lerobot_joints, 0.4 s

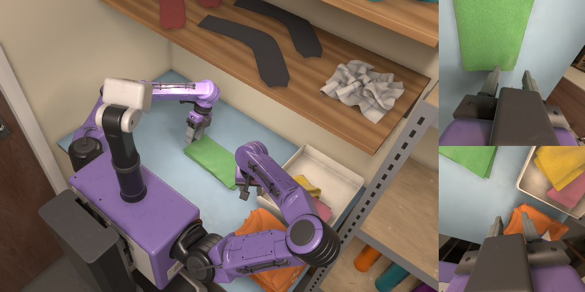R joints 157 45 42 134 -39 -78 53, 373 -166 162, 14 -1 -99, 57 -82 9, 42. L joints 86 40 93 88 -26 -134 9, 475 184 70, -40 0 -92, -92 0 40, 50. Torso joints 642. Base. Camera -241 -493 1189, 51 39 -76, 64 -77 4
{"right_j1.pos": 156.7, "right_j2.pos": 45.3, "right_j3.pos": 41.9, "right_j4.pos": 134.2, "right_j5.pos": -39.0, "right_j6.pos": -78.4, "right_j7.pos": 52.7, "right_grip.pos": 45, "left_j1.pos": 86.2, "left_j2.pos": 40.2, "left_j3.pos": 92.5, "left_j4.pos": 87.8, "left_j5.pos": -25.8, "left_j6.pos": -133.7, "left_j7.pos": 9.4, "left_grip.pos": 54, "t1.pos": 642.0, "forward.pos": 0.0, "left.pos": 0.0, "turn_left.pos": 0.0}

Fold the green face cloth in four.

{"right_j1.pos": 156.5, "right_j2.pos": 45.6, "right_j3.pos": 42.4, "right_j4.pos": 134.2, "right_j5.pos": -38.9, "right_j6.pos": -78.9, "right_j7.pos": 52.9, "right_grip.pos": 45, "left_j1.pos": 87.6, "left_j2.pos": 41.1, "left_j3.pos": 92.8, "left_j4.pos": 89.5, "left_j5.pos": -22.9, "left_j6.pos": -135.5, "left_j7.pos": 12.0, "left_grip.pos": 54, "t1.pos": 640.9, "forward.pos": 0.0, "left.pos": 0.0, "turn_left.pos": 0.0}
